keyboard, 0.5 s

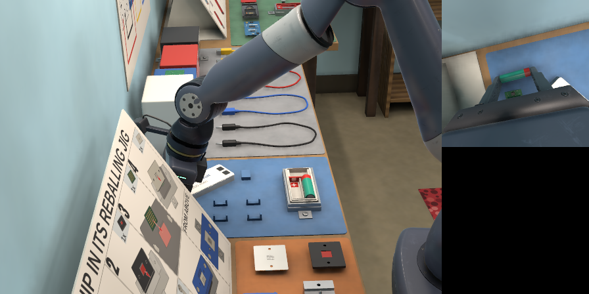R -126 673 921, -35 94 -2, -8 0 100, 64. Camera 695, -2 51 86, 100 4 0

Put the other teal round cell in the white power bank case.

> d6 r25 w1 x4
